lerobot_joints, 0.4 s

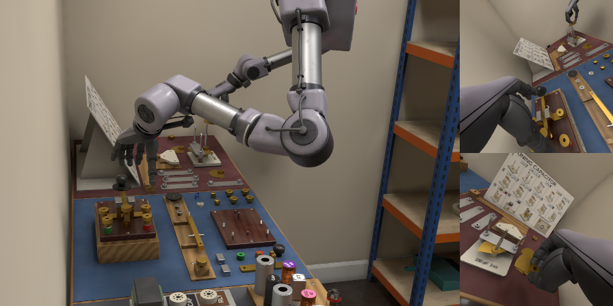R joints -36 53 109 42 -27 4, 340 -455 134, 5 1 -100, 96 26 5, 12, tips 15 33 123, 22 60 125, 5 59 125, -12 42 56, -28 39 51. L joints -17 37 127 56 -68 -30, 369 289 211, 3 -4 -100, -64 77 -5, 96, tips 15 12 123, 26 -105 124, 5 -106 125, -16 -106 122, -40 -102 103. Torso joints 586. Base. Camera -25 1492 721, 14 -93 -34, -98 -17 5
{"right_j1.pos": -35.7, "right_j2.pos": 53.0, "right_j3.pos": 109.4, "right_j4.pos": 41.7, "right_j5.pos": -27.4, "right_j6.pos": 3.7, "right_grip.pos": 12, "right_thumb_x.pos": 14.7, "right_thumb_y.pos": 32.8, "right_thumb_z.pos": 123.4, "right_index_x.pos": 21.6, "right_index_y.pos": 59.8, "right_index_z.pos": 125.0, "right_middle_x.pos": 5.0, "right_middle_y.pos": 59.3, "right_middle_z.pos": 124.6, "right_ring_x.pos": -11.7, "right_ring_y.pos": 42.4, "right_ring_z.pos": 56.0, "right_little_x.pos": -27.5, "right_little_y.pos": 39.2, "right_little_z.pos": 51.5, "left_j1.pos": -16.8, "left_j2.pos": 37.0, "left_j3.pos": 126.7, "left_j4.pos": 55.7, "left_j5.pos": -67.8, "left_j6.pos": -30.2, "left_grip.pos": 100, "left_thumb_x.pos": 15.0, "left_thumb_y.pos": 12.0, "left_thumb_z.pos": 123.1, "left_index_x.pos": 25.9, "left_index_y.pos": -105.4, "left_index_z.pos": 124.4, "left_middle_x.pos": 5.0, "left_middle_y.pos": -106.2, "left_middle_z.pos": 125.3, "left_ring_x.pos": -16.1, "left_ring_y.pos": -106.3, "left_ring_z.pos": 121.7, "left_little_x.pos": -39.7, "left_little_y.pos": -102.0, "left_little_z.pos": 103.2, "t1.pos": 585.8, "forward.pos": 0.0, "left.pos": 0.0, "turn_left.pos": 0.0}

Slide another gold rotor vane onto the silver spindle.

{"right_j1.pos": -35.4, "right_j2.pos": 56.8, "right_j3.pos": 119.9, "right_j4.pos": 49.6, "right_j5.pos": -33.9, "right_j6.pos": -6.3, "right_grip.pos": 1, "right_thumb_x.pos": 16.7, "right_thumb_y.pos": 50.9, "right_thumb_z.pos": 117.3, "right_index_x.pos": 20.6, "right_index_y.pos": 49.9, "right_index_z.pos": 122.0, "right_middle_x.pos": 5.0, "right_middle_y.pos": 50.3, "right_middle_z.pos": 120.6, "right_ring_x.pos": -11.5, "right_ring_y.pos": 42.0, "right_ring_z.pos": 56.3, "right_little_x.pos": -27.4, "right_little_y.pos": 39.7, "right_little_z.pos": 51.2, "left_j1.pos": -16.9, "left_j2.pos": 37.2, "left_j3.pos": 126.7, "left_j4.pos": 55.7, "left_j5.pos": -67.7, "left_j6.pos": -30.1, "left_grip.pos": 100, "left_thumb_x.pos": 15.0, "left_thumb_y.pos": 12.0, "left_thumb_z.pos": 123.1, "left_index_x.pos": 25.9, "left_index_y.pos": -105.4, "left_index_z.pos": 124.4, "left_middle_x.pos": 5.0, "left_middle_y.pos": -106.2, "left_middle_z.pos": 125.3, "left_ring_x.pos": -16.1, "left_ring_y.pos": -106.3, "left_ring_z.pos": 121.7, "left_little_x.pos": -39.7, "left_little_y.pos": -102.0, "left_little_z.pos": 103.2, "t1.pos": 585.7, "forward.pos": 0.1, "left.pos": 0.0, "turn_left.pos": 0.0}
